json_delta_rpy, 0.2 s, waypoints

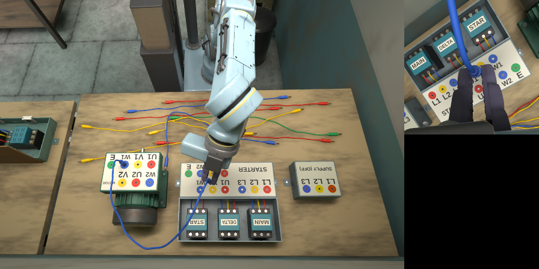R 15 -627 246, -21 -49 -85, -93 38 1, 10. Base. Camera 13 -753 779, -3 40 -92, 100 -1 -4

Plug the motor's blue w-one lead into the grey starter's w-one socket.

{"arm": {"position": {"x": -24.2, "y": 6.9, "z": -60.3}, "rotation": {"roll": -8.5, "pitch": 3.4, "yaw": 10.1}, "grip": 0.00}, "base": {"forward": 0.4, "left": 0.0, "turn_left": 0.0}}
